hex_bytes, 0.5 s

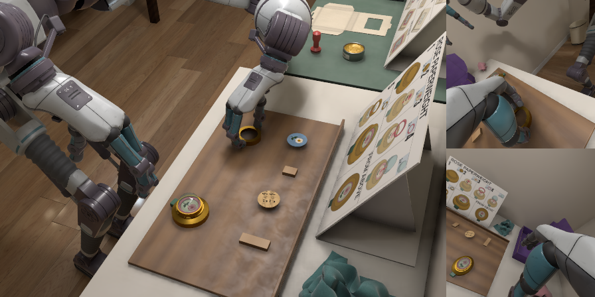R -215 547 562, 0 100 0, 88 0 -48, 119, tips 21 -14 152, 30 130 154, 6 130 155. L 5 806 931, 0 100 0, 71 0 71, 51, tips 22 -23 153, 30 -93 154, 6 -95 154. Camera 834, -5 68 73, 100 7 0

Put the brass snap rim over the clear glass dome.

8008008008008008000008008008008008008008008008007E77AC625800800800B39800800800800800800800800800
